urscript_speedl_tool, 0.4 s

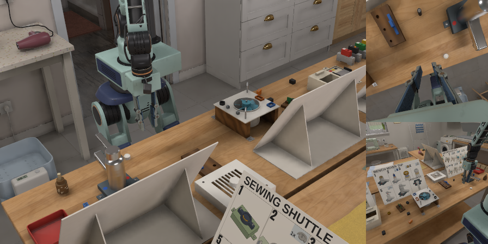R -156 802 1262, 0 100 0, -87 0 -49, 34. Base. Camera 921, -3 54 84, 100 5 0

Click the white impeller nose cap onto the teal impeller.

speedl(in_tool([-0.012, 0.171, 0.078, 0.01, 0.00, 0.15]), a=5)
rq_move(193)
set_base([0.000, 0.000, 0.000])
